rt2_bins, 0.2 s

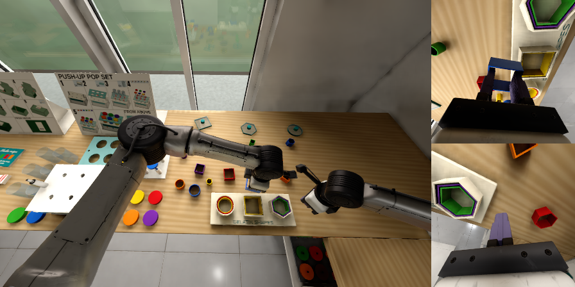R 365 -315 75, 0 1 -100, 66 -75 0, 0. L 412 -122 96, 0 0 -100, -99 15 0, 31. Base. Camera 229 7 627, 54 5 -84, 10 -100 0

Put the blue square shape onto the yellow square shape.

0 135 95 127 127 128 140 255 98 128 127 128 127 149 162 128 128 128
